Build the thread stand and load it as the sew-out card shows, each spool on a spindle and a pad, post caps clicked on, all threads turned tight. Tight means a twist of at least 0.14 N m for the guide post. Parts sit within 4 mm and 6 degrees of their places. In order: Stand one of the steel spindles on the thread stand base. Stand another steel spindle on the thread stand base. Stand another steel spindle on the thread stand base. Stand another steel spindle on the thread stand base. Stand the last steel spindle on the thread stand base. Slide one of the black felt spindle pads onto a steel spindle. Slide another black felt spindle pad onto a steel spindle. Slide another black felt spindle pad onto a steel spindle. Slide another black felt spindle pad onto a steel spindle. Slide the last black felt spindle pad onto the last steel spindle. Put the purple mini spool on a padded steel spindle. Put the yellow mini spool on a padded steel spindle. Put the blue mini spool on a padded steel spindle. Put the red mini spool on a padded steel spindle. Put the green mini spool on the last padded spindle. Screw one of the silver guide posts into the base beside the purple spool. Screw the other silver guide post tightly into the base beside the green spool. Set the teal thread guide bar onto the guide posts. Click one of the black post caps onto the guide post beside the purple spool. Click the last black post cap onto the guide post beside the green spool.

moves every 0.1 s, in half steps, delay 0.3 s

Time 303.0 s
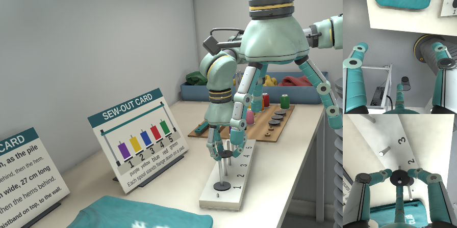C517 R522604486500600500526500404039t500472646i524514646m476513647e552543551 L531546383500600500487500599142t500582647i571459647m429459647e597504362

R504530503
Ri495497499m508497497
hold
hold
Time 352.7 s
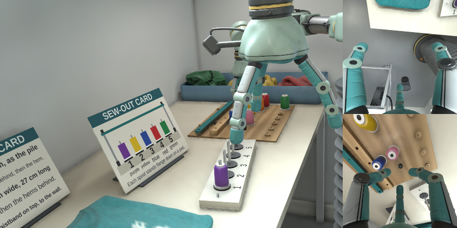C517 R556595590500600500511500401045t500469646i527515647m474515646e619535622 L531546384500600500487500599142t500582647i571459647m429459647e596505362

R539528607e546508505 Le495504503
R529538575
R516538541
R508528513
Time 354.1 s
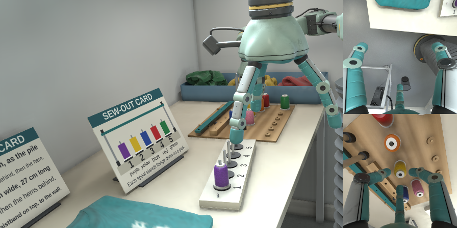C517 R567603623500600500510500400045t500469646i527515647m474515646e637536624 L531546384500600500487500599142t500582647i571459647m429459647e596505362

R502508498
R500522498
R500538498
R500544498
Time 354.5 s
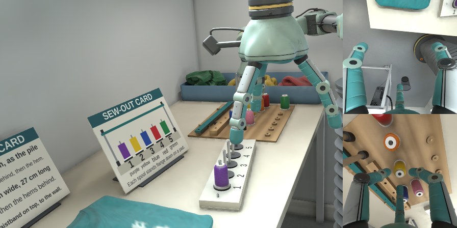C517 R566603622500600500510500400045t500469646i527515647m474515646e637536624 L531546384500600500487500599142t500582647i571459647m429459647e596505362

R502542498
R502532498
R502518498
hold
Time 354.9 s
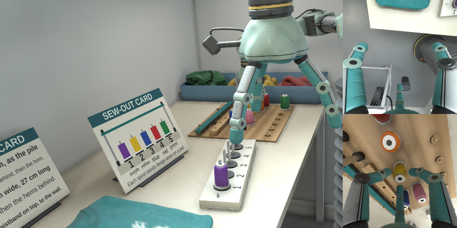C517 R566610622501600500510500400045t500469646i527515647m474515646e636536624 L531546384500600500487500599142t500582647i571459647m429459647e596505362

hold
hold
Rt500503500i496498500m503498500
R502498498t500504500m504498500
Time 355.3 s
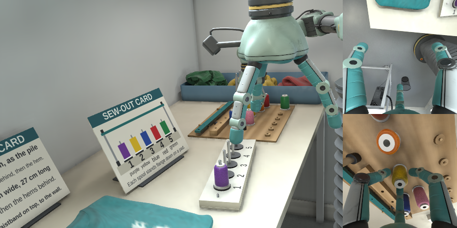C517 R566613622500600500510500400045t500469646i527515647m474515646e635537624 L531546384500600500487500599142t500582647i571459647m429459647e596505362

Ri496497500m504498500
Rt500504500i496497500m504498500
Rt500504500i496497500m504498500
Rt500504500i495498500m504498500
Rt500501500i497499499m502499499
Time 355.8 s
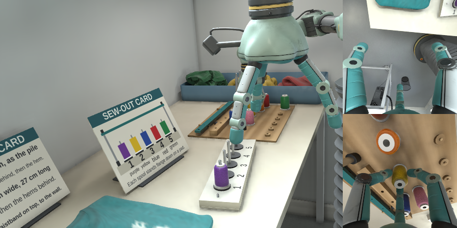C517 R566613622500600500510500400037t500473646i523513647m477513646e635537624 L531546384500600500487500599142t500582647i571459647m429459647e596505362

Rt500504498i494496497m506496497
Rt500507497i490494495m510494495
Rt500508497i489494495m511494495
hold
Rm510495496
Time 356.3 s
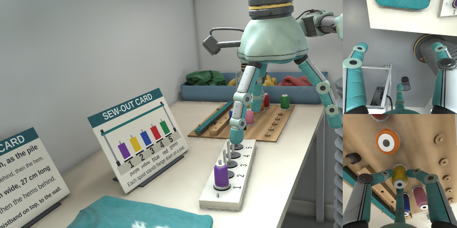C517 R566613622500600500510500400033t500474647i521512647m479512647e635537624 L531546384500600500487500599142t500582647i571459647m429459647e596505362

hold
Ri490494495
R502494498
R502480498
R501460494
R493432477
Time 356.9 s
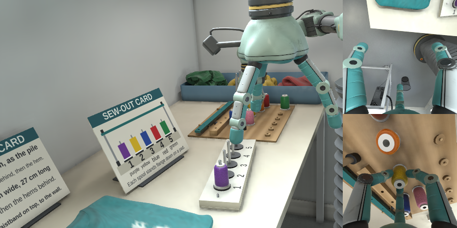C517 R566613622500600500510500400032t500475646i520512646m480512646e635537624 L531546384500600500487500599142t500582647i571459647m429459647e596505362

R487416454
R477414424
R470424403
R466438386
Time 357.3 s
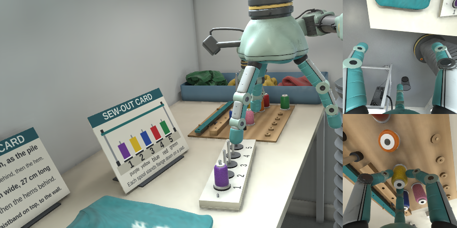C517 R566608621500600500509500400032t500475646i520511646m480512646e636536624 L531546384500600500487500599142t500582647i571459647m429459647e596505362

R463450379
R462462375
R460468373
R460470371e399488473 Le495500503
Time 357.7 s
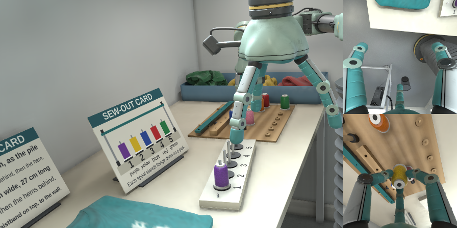C517 R561595607500600500510500400031t500475646i520511646m480512646e630535624 L531546384500600500487500599142t500582647i571459647m429459647e596505362

R460472371
R460472371
R462472371t500508497i491493496m509494496
R462472373
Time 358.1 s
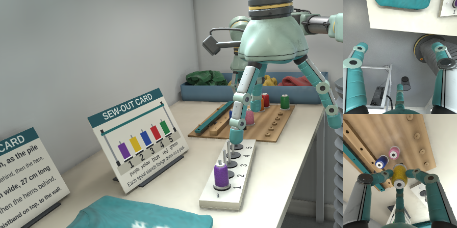C517 R554590585500600500510500400031t500475646i520511646m480512646e615535621 L531546384500600500487500599142t500582647i571459647m429459647e596505362

R462472373
R460472373
R460472371
R460472371e400484412
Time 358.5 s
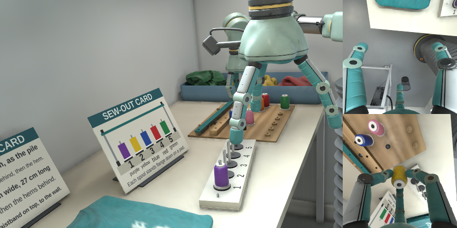C517 R547585563500600500509500400032t500475646i520511646m480511646e597532613 L531546384500600500487500599142t500582647i571459647m429459647e596505362

R462472371e405478403
R462472373
R462474373
R460472373
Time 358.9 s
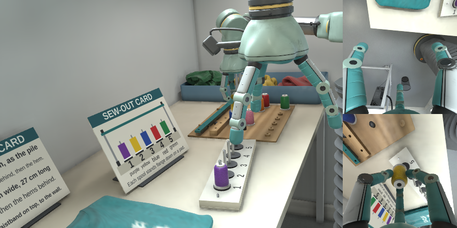C517 R540581542500600500510500400032t500475646i520511646m480511646e579530600 L531546384500600500487500599142t500582647i571459647m429459647e596505362

R460472373
R460472373
R462472375
R463476381
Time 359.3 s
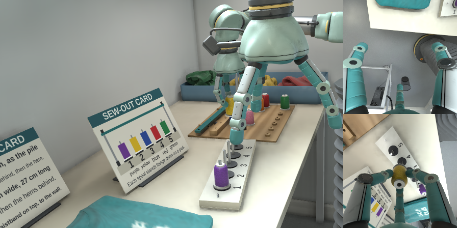C517 R534577522501600500509500400031t500475646i520511646m480511646e564526582 L531546383500600500487500599142t500582647i571459647m429459647e596505362

R467480392
R476492418
R486502445
R494506475
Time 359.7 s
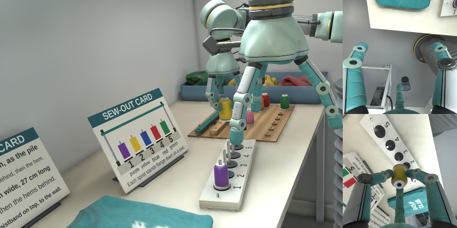C517 R526573498501600500510500400032t500475646i520511646m480511646e555522561 L531546383500600500487500599142t500582647i571459647m429459647e596505362

hold
hold
hold
hold
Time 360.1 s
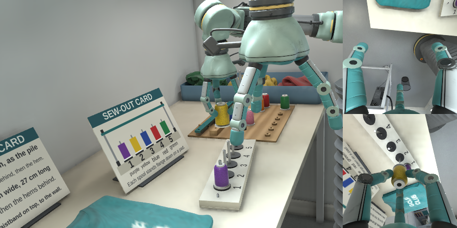C517 R522572486501600501510500400031t500475646i520511646m480511646e552522549 L531547383500600500487500599142t500582647i571459647m429459647e596505362

hold
hold
R503498505
R503498507
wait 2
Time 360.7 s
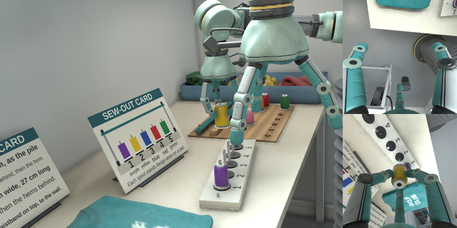C517 R522573486500600500510500400031t500475646i520511646m480511646e552522549 L531546383500600500487500599142t500582647i571459647m429459647e596505362

hold
R502516500
R502536500
R504562503
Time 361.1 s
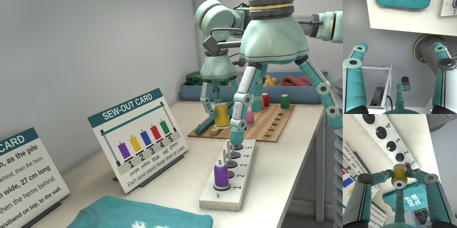C517 R522573487500600500510500400031t500475646i520511646m480511646e552522550 L531546383500600500487500599142t500582647i571459647m429459647e596505362

R504572503
R504570503
R502556502
R502538502
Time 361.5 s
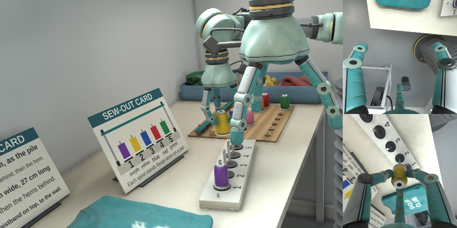C517 R522580486500600500510500400031t500475646i520511646m480511646e552526550 L531546383500600500487500599142t500582647i571459647m429459647e596505362

R502526502
R504522501
R504524501
R502538500
